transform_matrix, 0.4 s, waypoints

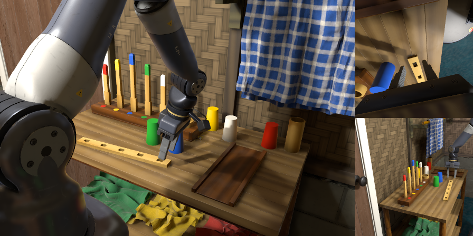R 475 29 49, -2 26 -97, -99 -11 -1, 46. Base. Camera -135 -358 466, 79 46 -40, 51 -86 2
matrix: 0.111 -0.994 -0.021 0.475 -0.960 -0.112 0.256 0.029 -0.257 -0.009 -0.966 0.049; gripper: 0.046
base: 0.000 0.000 0.000

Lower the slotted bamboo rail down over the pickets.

matrix: 0.112 -0.993 -0.018 0.475 -0.958 -0.113 0.262 0.030 -0.262 -0.012 -0.965 0.017
